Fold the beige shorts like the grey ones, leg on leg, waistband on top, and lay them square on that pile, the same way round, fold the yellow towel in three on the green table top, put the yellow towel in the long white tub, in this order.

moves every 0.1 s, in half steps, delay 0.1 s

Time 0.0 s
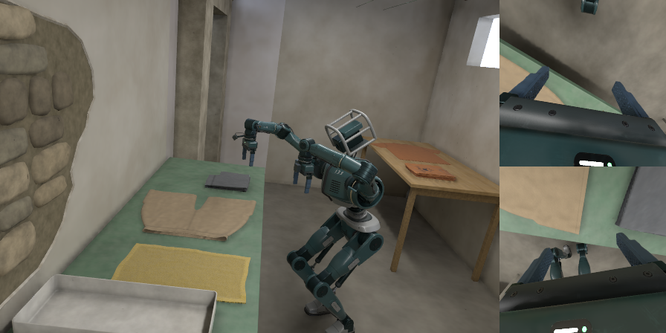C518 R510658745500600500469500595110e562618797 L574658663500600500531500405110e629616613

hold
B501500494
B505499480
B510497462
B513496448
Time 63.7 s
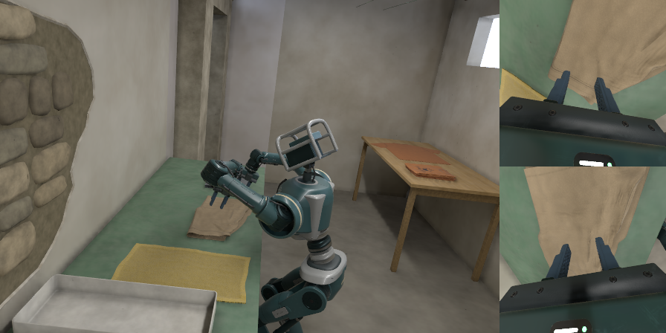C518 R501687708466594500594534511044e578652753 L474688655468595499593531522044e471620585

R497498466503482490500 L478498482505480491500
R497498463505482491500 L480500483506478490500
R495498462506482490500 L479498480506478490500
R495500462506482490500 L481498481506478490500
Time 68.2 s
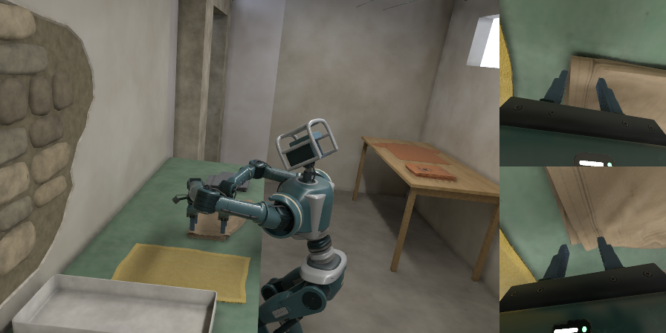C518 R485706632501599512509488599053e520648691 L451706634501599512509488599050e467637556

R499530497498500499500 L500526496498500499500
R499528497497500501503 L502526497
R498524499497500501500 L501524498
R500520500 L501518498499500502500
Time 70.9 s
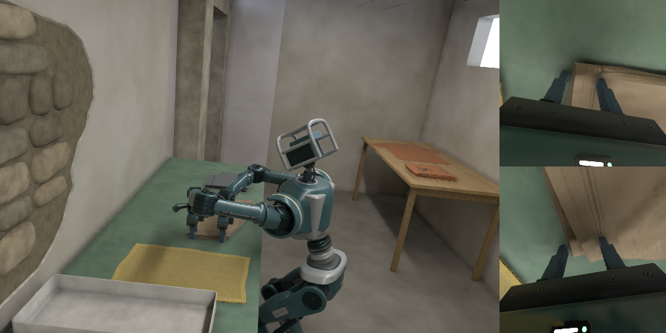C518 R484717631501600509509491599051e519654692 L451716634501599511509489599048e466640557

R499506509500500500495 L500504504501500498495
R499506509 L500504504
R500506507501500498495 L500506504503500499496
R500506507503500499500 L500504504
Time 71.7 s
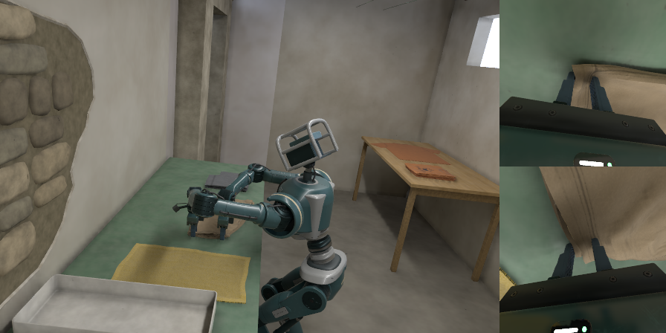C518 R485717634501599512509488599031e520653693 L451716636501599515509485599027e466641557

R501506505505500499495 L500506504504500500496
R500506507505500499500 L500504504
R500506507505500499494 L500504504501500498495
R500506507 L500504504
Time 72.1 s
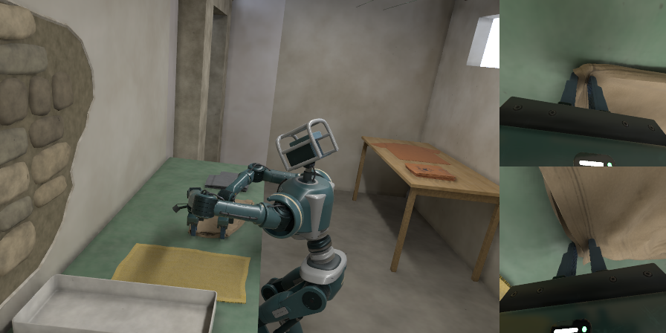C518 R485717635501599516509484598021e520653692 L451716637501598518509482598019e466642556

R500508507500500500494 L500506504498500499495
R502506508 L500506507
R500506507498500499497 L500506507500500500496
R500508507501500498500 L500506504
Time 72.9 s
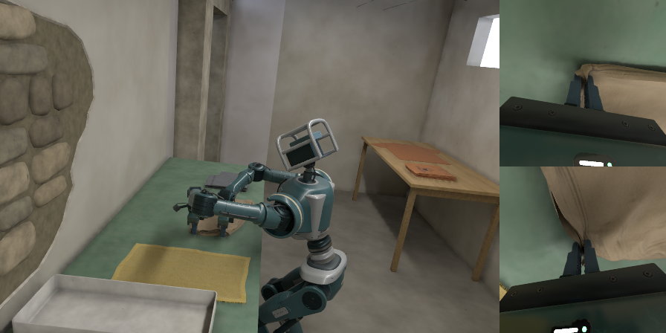C518 R485716637501598518509482598007e520652693 L452715639502598518509482598008e465641558

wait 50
R500502504498500499500 L499500502497498501500
R500494507 L500492504
R502486508498500499500 L499486506
R502478508 L499480509497500501500
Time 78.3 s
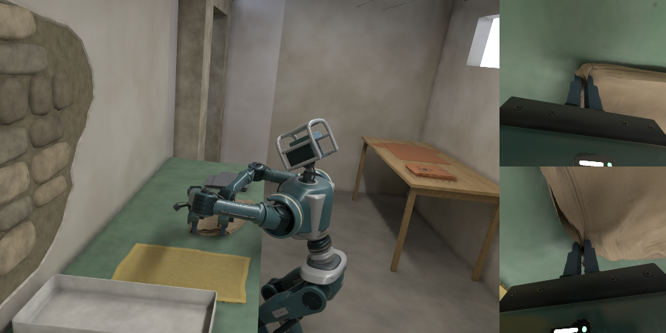C518 R485715638502599517509483598007e520652694 L452714639501599517508483598007e465641559

R501474510497500501500 L500474512
R502472513496500500500 L499470513497500501500
R502468515496500500500 L499468513496498500500
R501466517496500500500 L501468517493498500500
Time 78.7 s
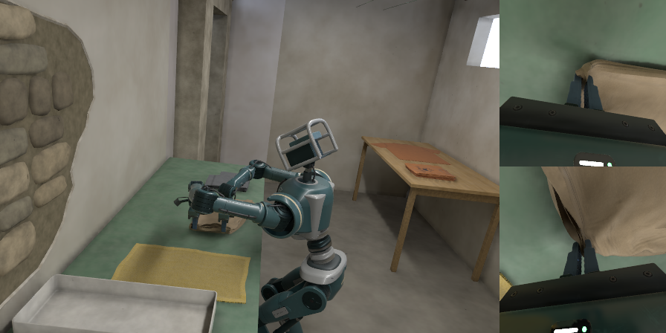C518 R485710640502599515509485598006e521649697 L452709641501599515509485598007e465639561

R502466520493500500500 L501466522493500500500
R502466524493500500500 L502466524493502500500
R502466527493500500500 L501466526493500500500
R502466527493500500500 L501466529495500501500
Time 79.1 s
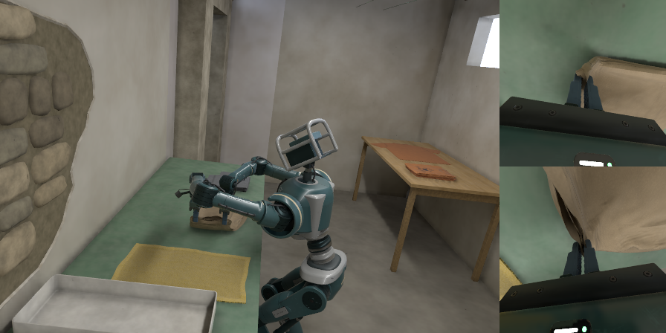C518 R485703645501599511509489599006e523646703 L452702646501599510508490599007e465635567

R503466530493500500500 L502466532495500501500
R502466532493500500500 L502466532493500500500
R503468534 L502468532493500500500
R504470533496500500500 L501470533495500501500
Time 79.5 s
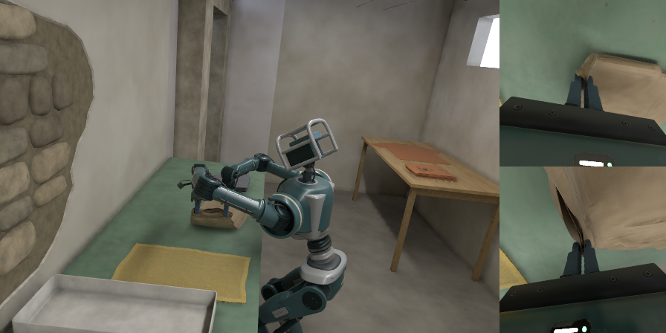C518 R486695651501600505509495599006e527644711 L453695652501600505508495600007e466631576

R503472530494500499500 L502472532495500501500
R503474530494500499500 L501474529495500501500
R502478527496500500500 L502478527e511484537
R503482523497502501500 L502482524497500501500
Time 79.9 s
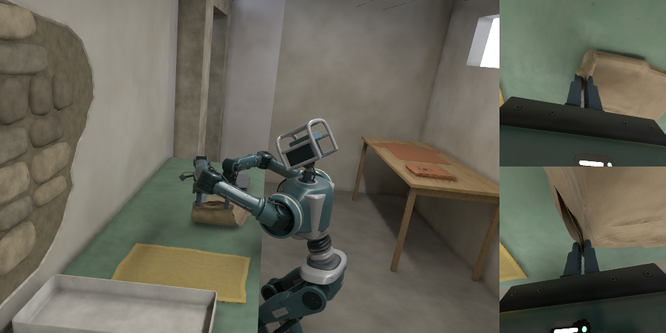C518 R487689658501600501509499600006e531642717 L453688659500600501508499600007e467628585

R502488513 L501490514
hold
L498500499
R500502500
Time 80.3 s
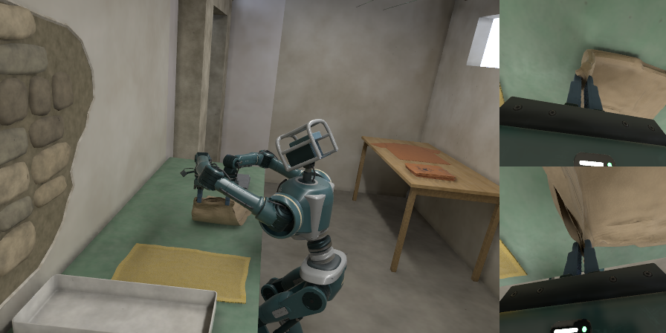C518 R487687661501600500509500600006e532642719 L454686662500600499508501600007e468626589

hold
hold
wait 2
B501496500
B504491500
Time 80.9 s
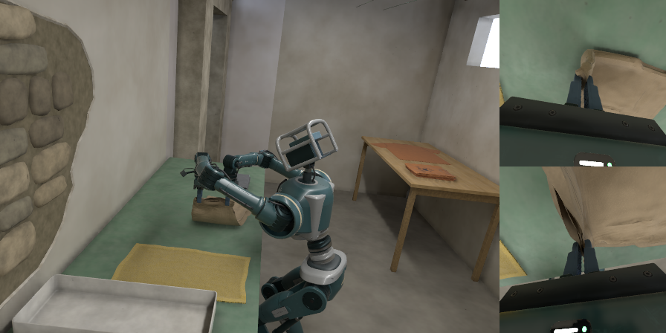C518 R487687661501600500509500600006e532642719 L453686662500600500508500600007e468626589

B507485500
B510480500
B512475500
B514471500
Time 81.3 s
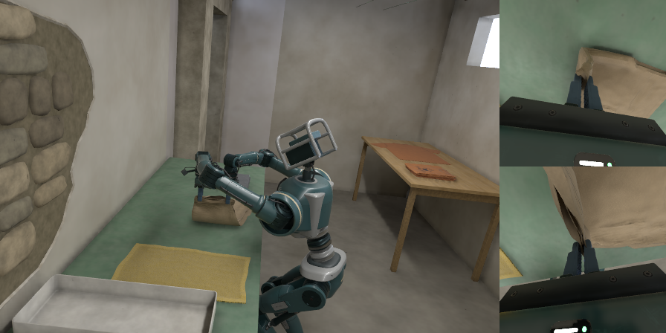C518 R487687667501600500509500600006e533642726 L454686668500600500508500600007e469626595

B515468500
B516465500
B517464500
B518464500
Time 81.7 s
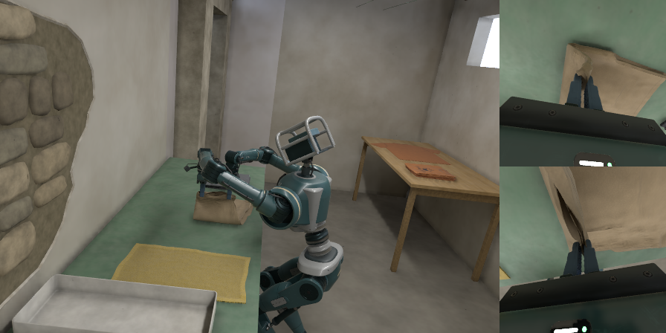C518 R489687682501600500509500600006e534642741 L455686683500600500508500600007e470626610

B517464500
B517465500
B515467500
B514470500
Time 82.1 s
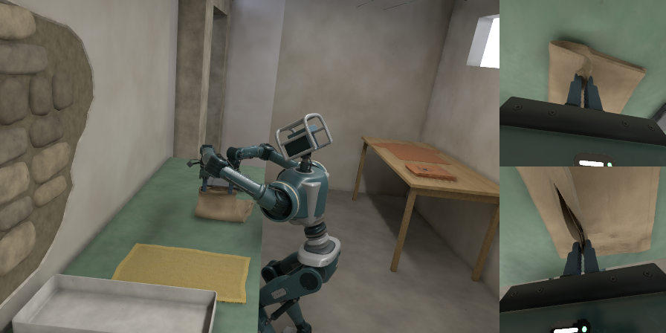C518 R490687699501600500509500600006e536642758 L457686701500600499508501600007e472626627

B512474500
B511478500
B508483500
B505489500
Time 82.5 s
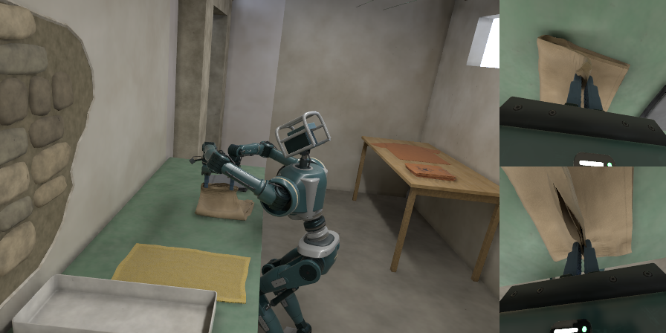C518 R491687712501600500509500600006e537642771 L458686713500600499508501600007e473626640

B503494500
hold
hold
hold
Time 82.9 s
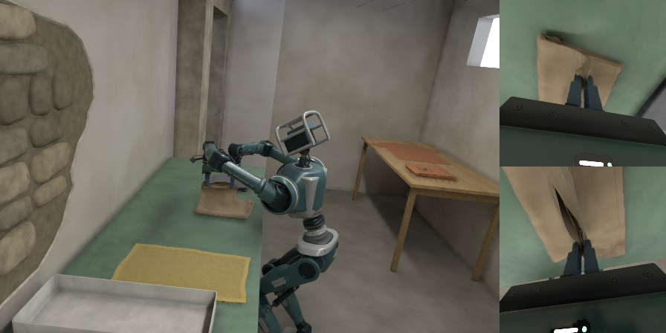C518 R491687716501600500509500600006e537642774 L458686717500600499508501600007e473626644

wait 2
L500500500
hold
R499500497 L499500497
R500500493 L499500495 B501498500
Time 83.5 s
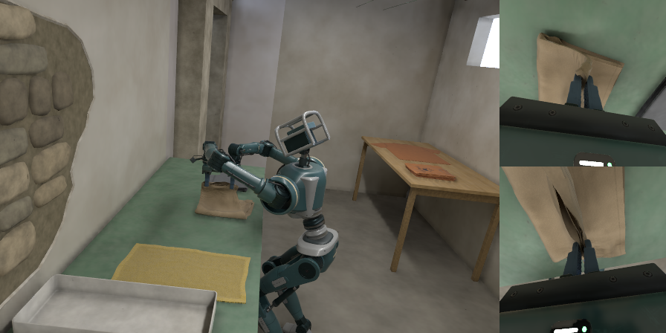C518 R491687716501600500509500600006e537642774 L458686717500600500508500600007e473626643

R499500490 L499500490 B502495500
R498500487 L499500486 B503493500
R499500483 L500500481 B504491500
R500498477 L497500477 B505490500
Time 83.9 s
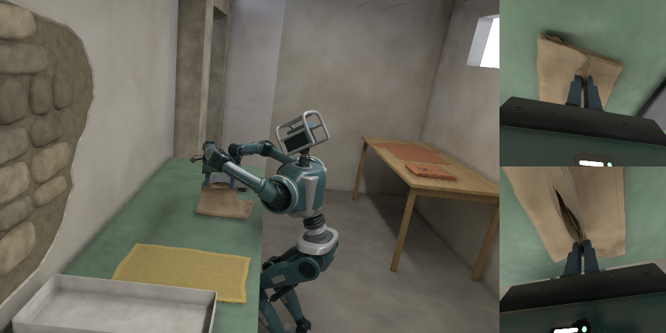C518 R491687716501600500509500600006e536642774 L458686717500600500508500600007e473626643

R499498474 L498500476 B506488500
R498500473 L498498473 B506487500
R499500471 L497498470 B506486500
R499500471 L497500470 B506486500
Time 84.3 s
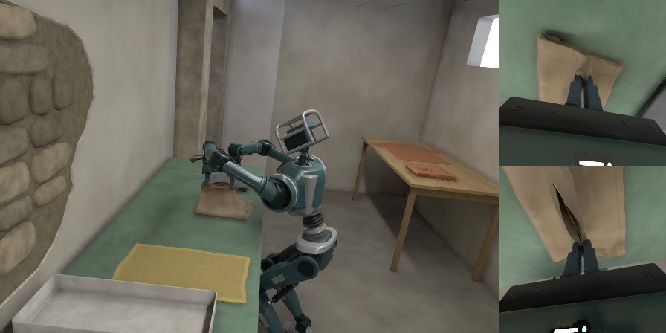C518 R491687716501600500509500600006e534641776 L458686717500600500508500600007e473626643

R498500468 L497500470 B506486500
R498500468 L497500470 B506486500
R500500469 L498500468 B506486500
R499500474 L498500473 B506487500
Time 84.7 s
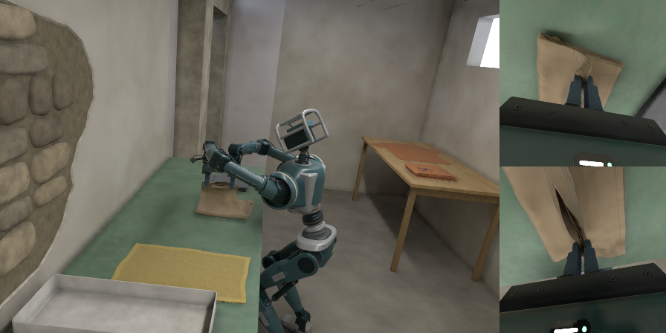C518 R492687716501600500509500600006e533641777 L458686717500600500508500600007e474626643

R498500476 L498500476 B506488500
R497500477 L497500477 B505490500
R498500480 L498500480 B504491500
R500500484 L500500484 B503493500
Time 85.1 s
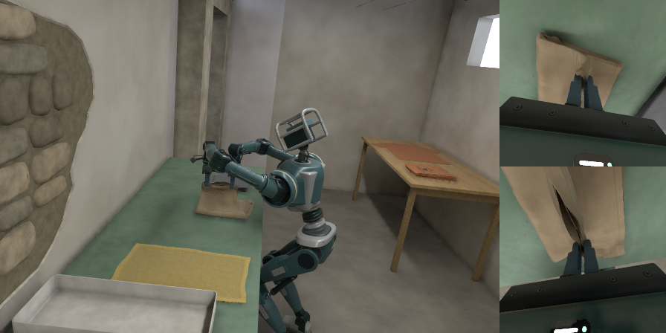C518 R491687716501600500509500600006e531641779 L458686717500600500508500600007e474627644

R500500488 L499500490 B502495500
L499500495 B501497500
hold
hold
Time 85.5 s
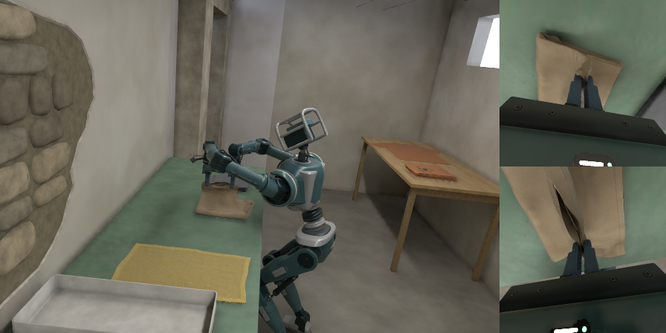C518 R492687716501600500509500600006e531641779 L458686717500600500508500600007e475627644

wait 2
R501504505496500500500 L501504505496500500500
R501508510490500501500 L501508510490500501500
R502510515486500501500 L502510515486500501500
R504510516483500501500 L501512517485500502500
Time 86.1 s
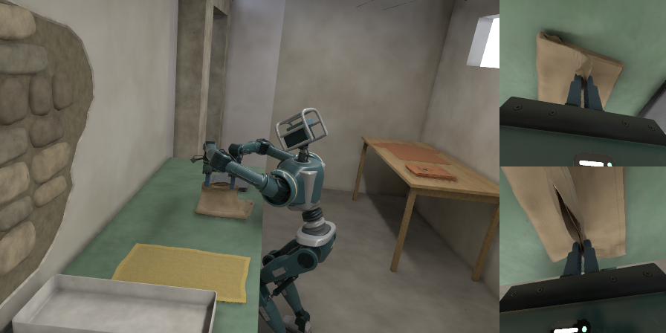C518 R492688717500600497509503600006e532642781 L458687718500600496508504600007e475627647

R503512518482500503500 L502514520483500501500
R502516520480500502500 L502516520483500501500
R501518522480500502500 L501516522480500502500
R503518523480500502500 L501518522479502504500
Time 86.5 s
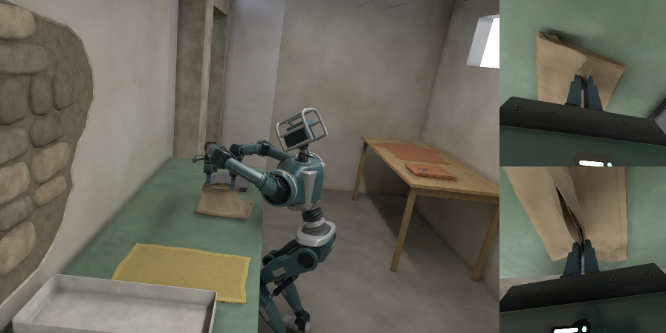C518 R492691721499599484509516598006e535647791 L459690722499599484508516598007e474626658

R504518524478500501500 L503520525477502503500
R504520524477500500500 L503522525478500501500
R502522524476500502500 L503522525478500501500
R502524524477500503500 L502522524477500503500
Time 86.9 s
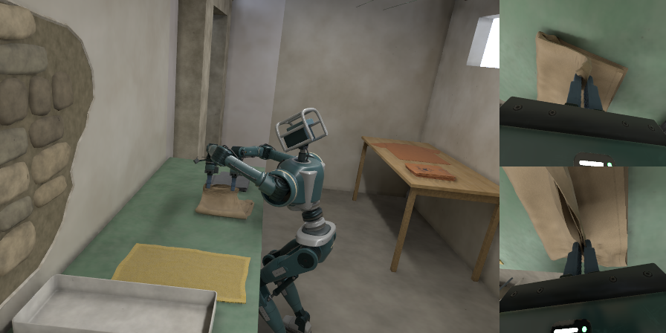C518 R493695726497595469509532594006e540656801 L460694727497595468508532594007e476628672

R503524525478500501500 L502522527479500504500
R503522525478500501500 L503524525480500502500
R502524524480500502500 L502524524480500502500
R503524523480500502500 L502524524480500502500
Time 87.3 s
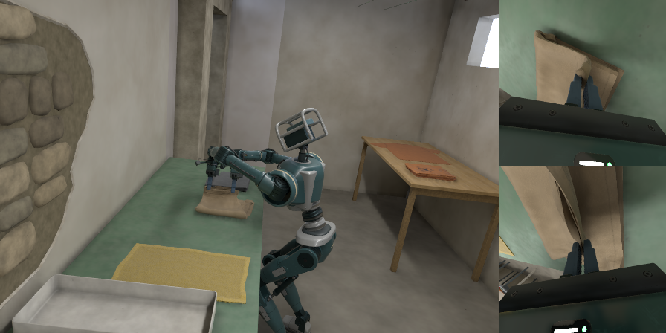C518 R494700731496588453508547588006e548665809 L460699733496588454508547588007e479633687

R503522523481500500500 L503524523480500502500
R501522522483500501500 L503524523483502501500
R500522519483500501500 L502522520485502502500
R501520517485500502500 L501520517485500502500
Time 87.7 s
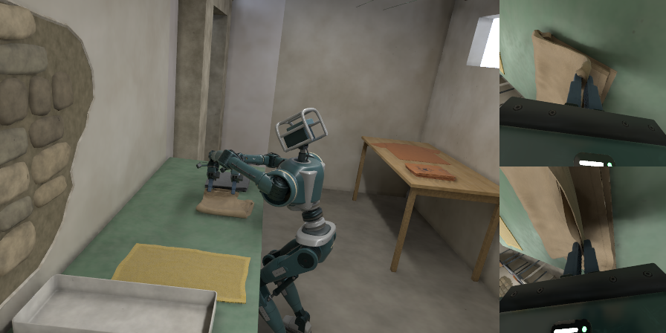C518 R494705736495581442507558581006e555673814 L461704738495581442507559581007e484641700

R501518517487500502500 L501518517487500502500
R501514514490500501500 L501516514490500501500
R500508507 L502508508
R501502503 L501502503497500501500
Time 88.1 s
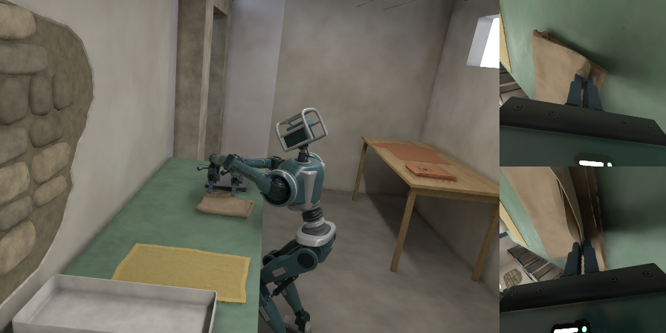C518 R495709739494575434507566575006e560678816 L461708741494575434507566575007e489649709

R500500500498500499500
hold
hold
R500500500500500500518 L501500498500500500517
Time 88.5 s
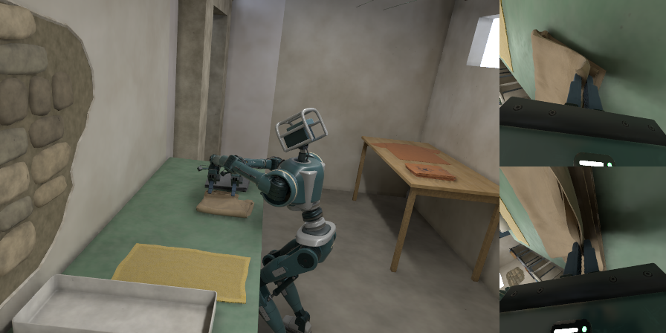C518 R495710739494574433507567574006e560679816 L461708742494574433507567574007e490650710

hold
L500500500
hold
hold
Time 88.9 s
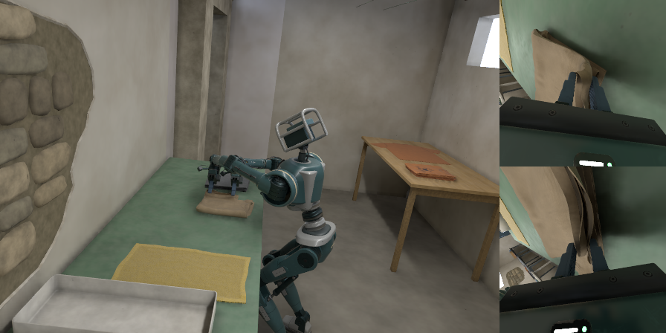C518 R495710739494574433507567574024e560679816 L461708741494574433507567574024e490650709

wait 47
R502500508502500501500 L499500509503500499500
R501498517 L501500517505500499500
R502498524503500499500 L504498524507500500500
R502498524503500499500 L503498525509500501500
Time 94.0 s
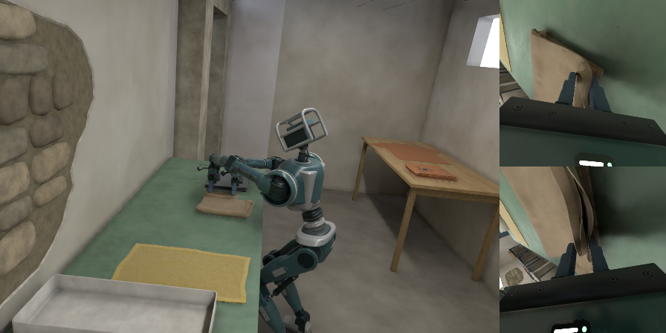C518 R495709741494575434507567574024e561679817 L461708743494575435507566575024e491651711

R502496524503500499500 L502498524510500499500
R502496520504500500503 L501496522511500497503
R502494513512500500500 L501494514514500499500
R502490504519500500506 L500490504519500500506
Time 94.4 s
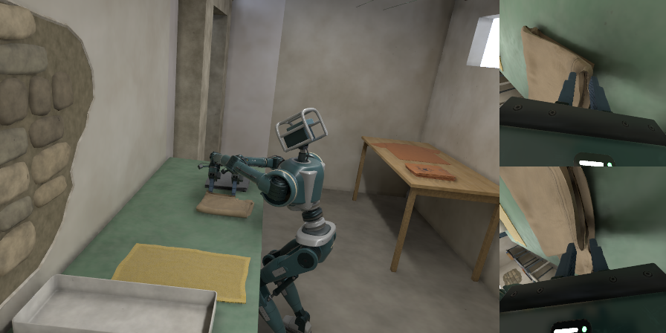C518 R495709746494576436507565576024e563678819 L462708748495580440507560580025e493651713

R503480499524500498500 L498480499523500497500
R504472498527500498504 L498472499524500498503
R504464498530500497500 L498464499524500498500
R504458498530500497503 L499460497523500497504
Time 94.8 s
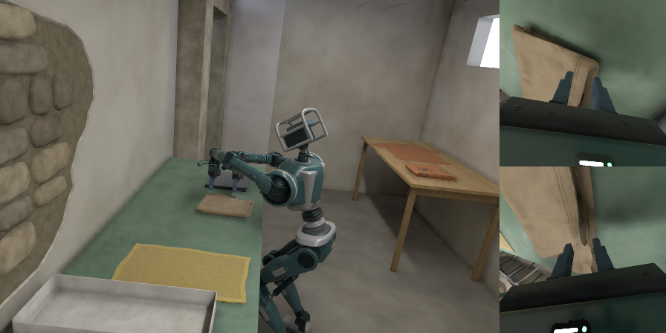C518 R496705747495586449508551586034e559670818 L462704749496588453508547588034e487643704

R505454499527500498500 L499458497523500497500
R507454497523500497503 L499458497520500498500
R506458494520500498500e481448484 L498460496517500499500
R505466496517500499500 L498468496514500499500
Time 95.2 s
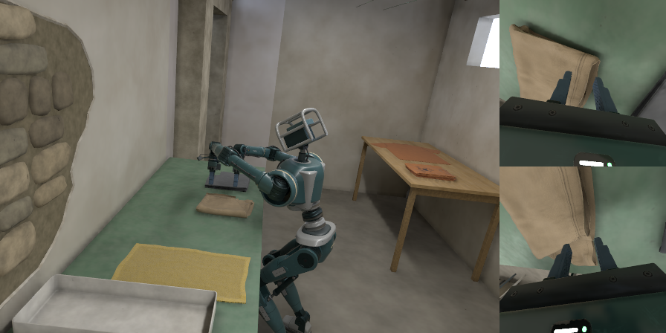C518 R497695746497594467509533594040e552659814 L462695748497595468509532594038e482634693

R501478498 L499480497
L500494500503500499503
hold
hold
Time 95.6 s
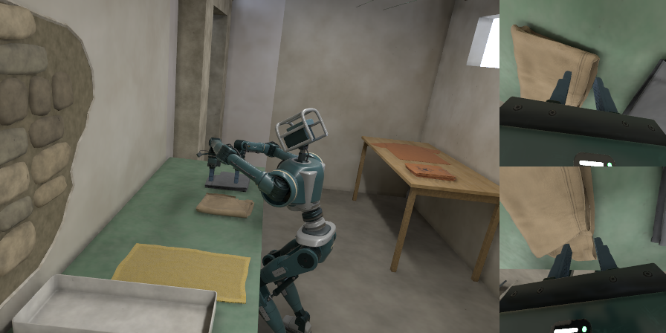C518 R497690746497597475509526596040e550653812 L462690748498597475509525596041e481631689

hold
L500500500
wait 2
B497502500
B487509500
B474517500
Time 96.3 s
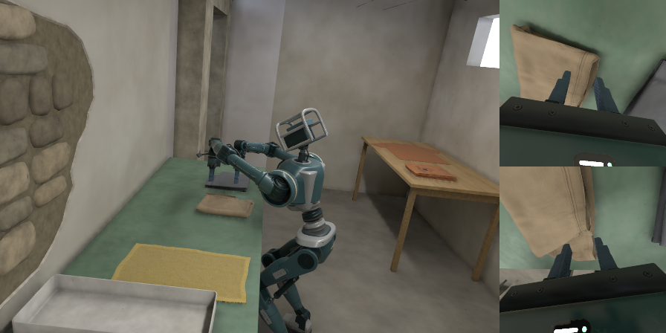C518 R498690745498597474509526596040e550653811 L462691747498597475509525596041e481631688

L502498497500500500500 B465524500
L501498498 B462526501
B465524501
B475517500
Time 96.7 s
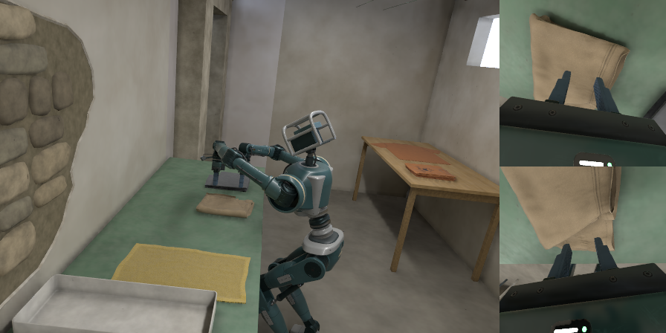C518 R505690729498597474509526596040e557653797 L470690731498597475509526596041e488631674

B488508500
hold
hold
hold
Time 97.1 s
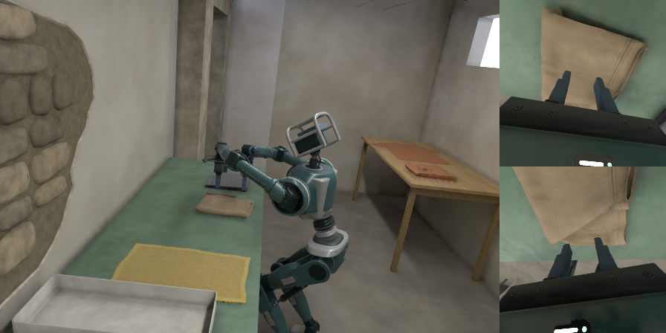C518 R508690723498597474509526596040e561653789 L472691726498597475509526596041e492631667

hold
hold
R500498496502514497500 L490498497503500499500
R502496492505528496503 L481496493504500500500
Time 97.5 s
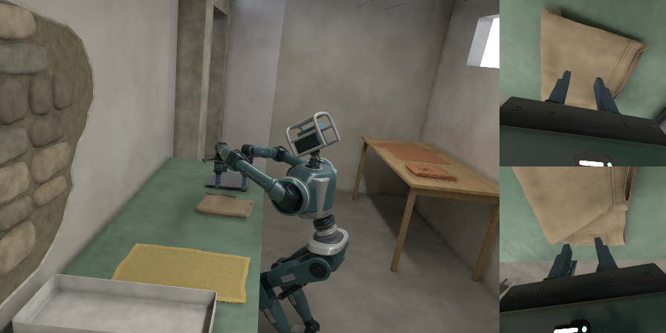C518 R508690724498597474510526596040e561653790 L472690726498597475509525596041e491631667

R502494489506534494500 L475494492507500500500
R501494491504536493503 L475494492507500500503
R501496491504536493500 L477496491507500500500
R502496489506534494500 L479496492505500499500
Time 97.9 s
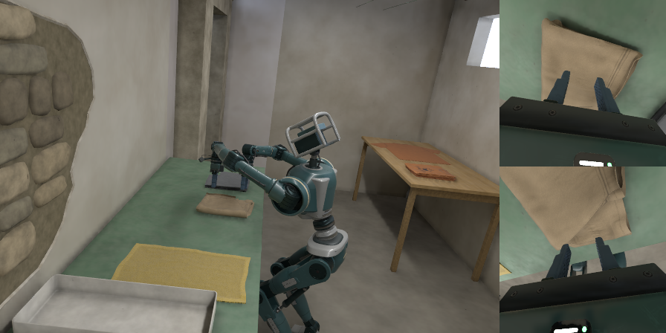C518 R508689722496598479535521591044e559650788 L467689724498598479509521597044e490631664

R502496489506534494500 L480496490505500499500
R502496489504534493503 L480496490506500501503
R500498488504534493500 L483498490506500501500
R500498488507534492500 L486498489507500500500
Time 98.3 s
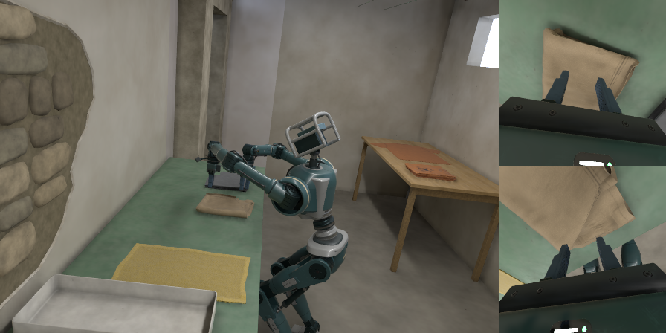C518 R508688719496599484558515580047e557647786 L462688722498599484509516598047e488632661

R500498488507534492500 L486498489507500500500
R501498487504534493503 L488496488505500499500
R500498488504534493500 L493498489505500499500
R500500488506534494500 L496500488507500500503
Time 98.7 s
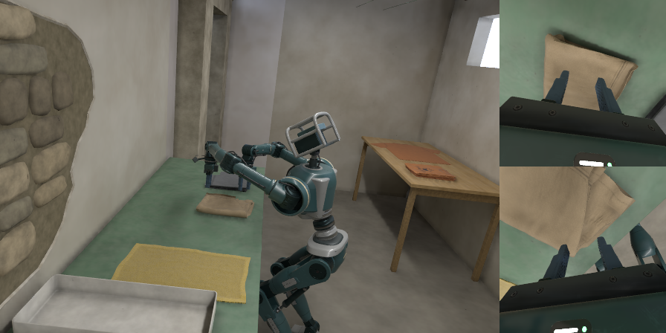C518 R508688717498599489577509563050e555644782 L460688720499599488509512599047e487631656

R499500486505536496500 L497500486507500500500
R499500486504536498500 L498500485505500499503
R499500486505534499500 L498500485504500500500
R499502483504534500503 L498500485504500500500
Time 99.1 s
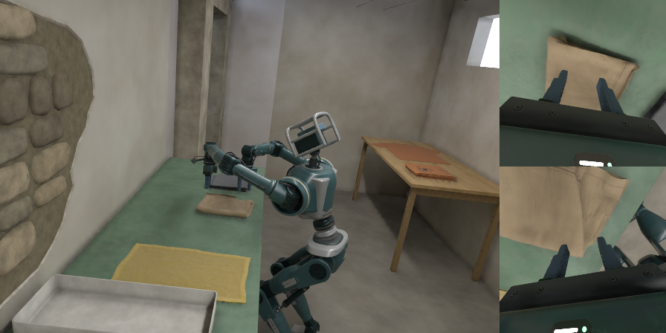C518 R508688714499600493591504541050e553642779 L459688717500600493509507599052e485631651

R499502483504534500500 L499502483505500499500
R499502483504534500500e492480479 L500502481505500499500
R500502481505536499500 L500502481505500499500
R500502481505536499500 L500502481507500500503
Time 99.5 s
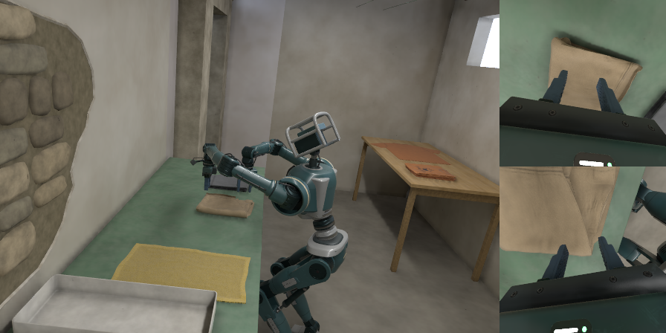C518 R508688710497600497599503517053e551639775 L459688713500600497509503600052e484631645

R497502482504534500500 L500504481
R497502482504534500500 L498504480504500500500
R500504481504534500500 L500504481505500499500
R500504481504534500503 L500502481505500499500
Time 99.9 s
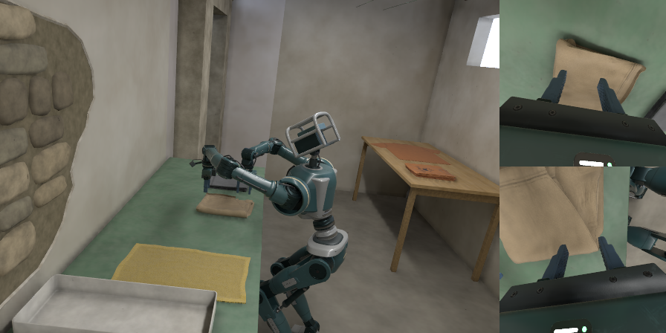C518 R507689706498600502600502491053e549636769 L458689709500600501509499600055e483631638

R499504483504536500500 L499502483504500500500
R499504483504536500500 L500504484506500501500
R499504486505534499500 L500506484505500499500
R499504486505534499500 L499504486505500499500
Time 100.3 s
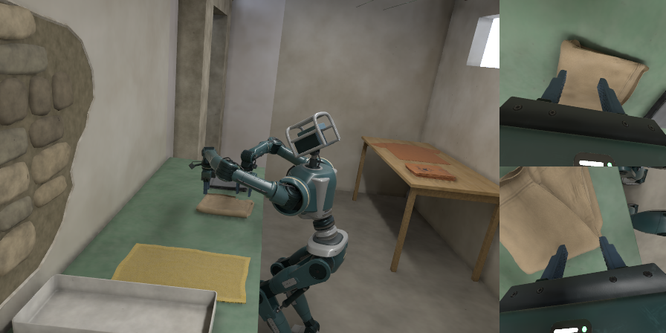C518 R507690702499600506594503465056e547634764 L458690705500600506509494599055e483632632

R498504487504534500500 L499504490505500499500
R500504488503534502500 L501504491504500500500
R499506490502534504500 L501506491503500499500
R499506490502536504500 L499506490503500499500
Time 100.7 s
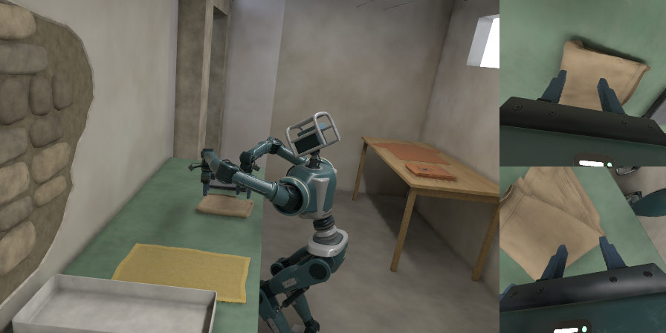C518 R507691700500600509582505442056e545632759 L458691703501600509509491599055e483633627

R499508490502536504500 L498508492503500499500
R499508490502534504500 L500508493503500499503
R498508492502534504500 L501510491503500499500
R498510492502534504500 L501510491
